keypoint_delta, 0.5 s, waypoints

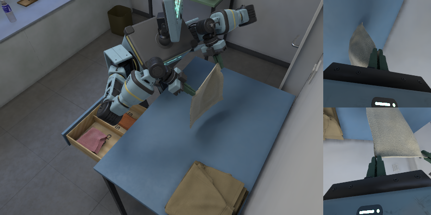R 114 826 761, 74 67 -5, 7 0 100, 3. L 272 849 956, 40 81 -42, 71 -57 -41, 3. Base. Camera 1962, -2 77 63, 100 3 0

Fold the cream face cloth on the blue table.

R508510498493505502493505493 L508509494491510508497503505 B500500500
